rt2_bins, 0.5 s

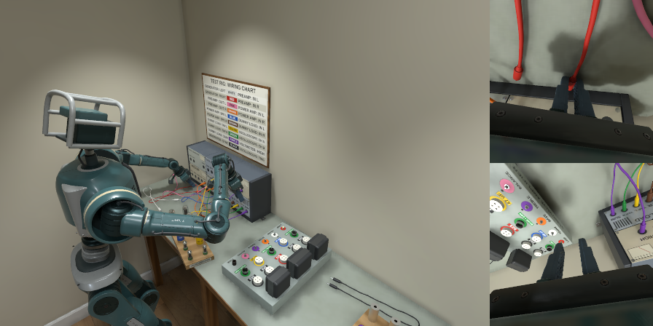R 554 -120 1061, 37 -3 -93, 5 100 -1, 25. L 563 502 816, 53 -5 -85, 9 100 0, 11. Base. Camera 7 -1090 1779, 46 77 -44, 85 -52 -2

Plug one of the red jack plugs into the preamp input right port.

0 128 128 128 128 128 128 198 101 135 179 127 129 168 255 128 128 128
